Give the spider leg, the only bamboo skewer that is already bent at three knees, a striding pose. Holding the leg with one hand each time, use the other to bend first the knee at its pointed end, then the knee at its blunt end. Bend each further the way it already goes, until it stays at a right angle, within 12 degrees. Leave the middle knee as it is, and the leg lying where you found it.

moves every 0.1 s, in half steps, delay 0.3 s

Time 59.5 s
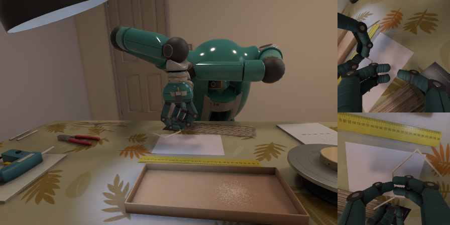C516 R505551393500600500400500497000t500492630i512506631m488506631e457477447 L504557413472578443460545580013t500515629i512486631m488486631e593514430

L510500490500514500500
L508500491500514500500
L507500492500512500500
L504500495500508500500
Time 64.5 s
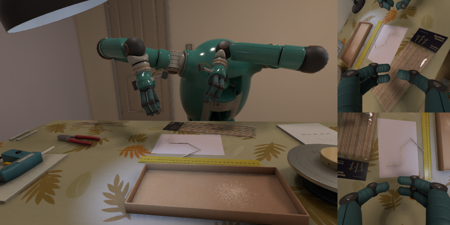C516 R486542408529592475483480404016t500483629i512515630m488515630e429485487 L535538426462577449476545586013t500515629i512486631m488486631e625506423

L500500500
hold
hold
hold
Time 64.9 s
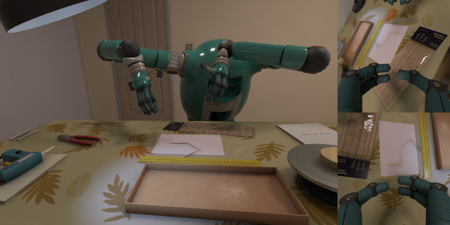C516 R485542409532591474482479404016t500483629i512515630m488515630e428485488 L536538426462578449476545586013t500515629i512486631m488486631e625507423

hold
hold
hold
hold
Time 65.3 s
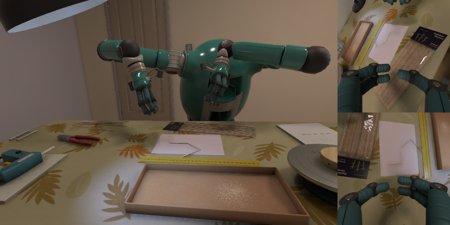C516 R485542409532591475482479404016t500483629i512515630m488515630e428485488 L536538426462578449476545586013t500515629i512486631m488486631e625507423

hold
hold
hold
hold
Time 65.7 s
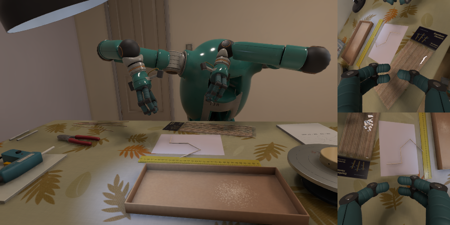C516 R485542409532591475482479404016t500483629i512515630m488515630e428485488 L536538426462578449476545586013t500515629i512486631m488486631e625507423

done
